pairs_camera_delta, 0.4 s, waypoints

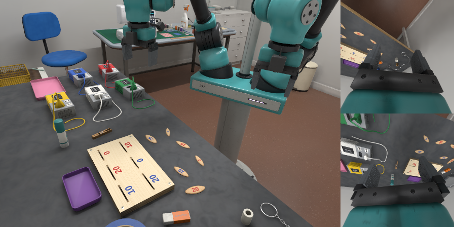R -104 -187 753, -4 85 53, 85 30 -43, 94. L 271 -72 594, -4 85 53, 87 29 -40, 74. Camera 474, 4 -85 -53

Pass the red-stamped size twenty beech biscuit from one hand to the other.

R: position x=+0 y=+0 z=+0 | L: position x=-102 y=+102 z=-31 rotation rx=+0.7 ry=-18.2 rz=-11.2 grip=-7
